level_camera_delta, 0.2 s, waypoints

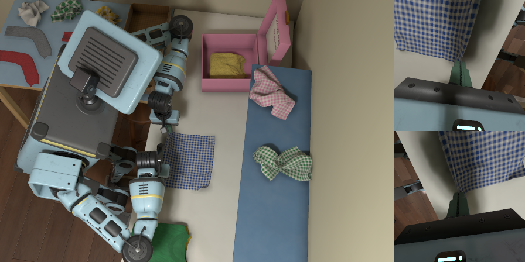R -158 1552 555, 12 99 6, 98 -11 -14, 2. L -129 1560 772, 11 99 -8, -98 12 14, 2. Base. Camera 2399, -1 90 44, 100 1 0

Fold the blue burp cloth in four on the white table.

R509487499500500500499 L508487500500500500498 B500500500
